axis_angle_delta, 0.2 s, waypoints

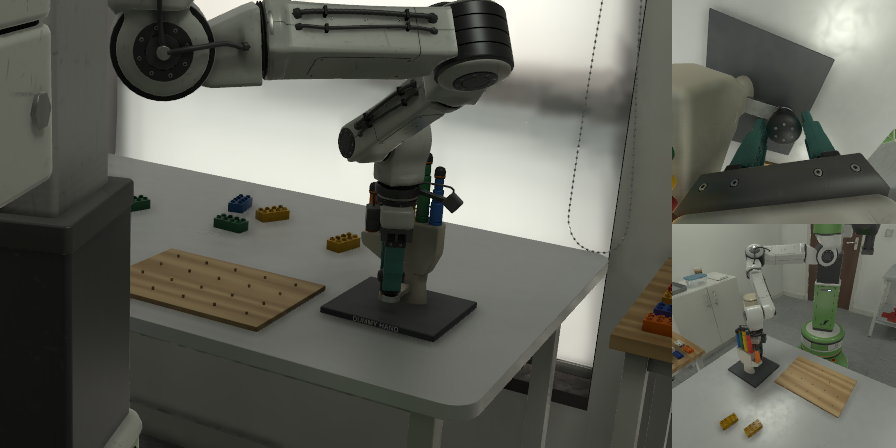R 757 -248 74, 0 0 -100, -99 -17 0, 49. Base. Camera -857 -366 651, 95 12 -29, 15 -99 6

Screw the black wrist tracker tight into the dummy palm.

position: 0.0 -0.1 0.1; rotation: 0.00 0.01 1.00 9.9; gripper: 4.0
base: 0.0 0.0 0.0
